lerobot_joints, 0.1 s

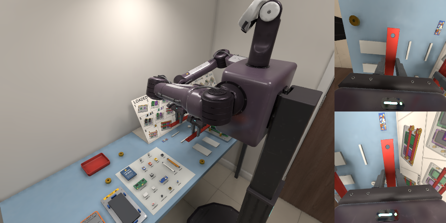R joints 93 21 -117 84 -63 5 -113, 507 -100 90, 0 1 -100, 100 -5 0, 27. L joints 86 0 -109 98 -72 -7 98, 336 -63 91, 0 1 -100, 100 0 0, 27. Torso joints 845. Base. Camera -162 680 774, 61 -61 -51, -71 -70 -1
{"right_j1.pos": 92.5, "right_j2.pos": 20.6, "right_j3.pos": -117.4, "right_j4.pos": 84.3, "right_j5.pos": -63.5, "right_j6.pos": 4.7, "right_j7.pos": -112.6, "right_grip.pos": 25, "left_j1.pos": 85.8, "left_j2.pos": -0.3, "left_j3.pos": -109.2, "left_j4.pos": 98.3, "left_j5.pos": -71.9, "left_j6.pos": -7.2, "left_j7.pos": 98.4, "left_grip.pos": 25, "t1.pos": 845.3, "forward.pos": 0.0, "left.pos": 0.0, "turn_left.pos": 0.0}

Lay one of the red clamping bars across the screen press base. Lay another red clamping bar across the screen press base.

{"right_j1.pos": 92.6, "right_j2.pos": 20.5, "right_j3.pos": -117.3, "right_j4.pos": 84.3, "right_j5.pos": -63.6, "right_j6.pos": 4.7, "right_j7.pos": -112.5, "right_grip.pos": 17, "left_j1.pos": 85.5, "left_j2.pos": -1.3, "left_j3.pos": -108.8, "left_j4.pos": 97.7, "left_j5.pos": -72.1, "left_j6.pos": -7.2, "left_j7.pos": 98.8, "left_grip.pos": 17, "t1.pos": 845.5, "forward.pos": 0.0, "left.pos": 0.0, "turn_left.pos": 0.0}
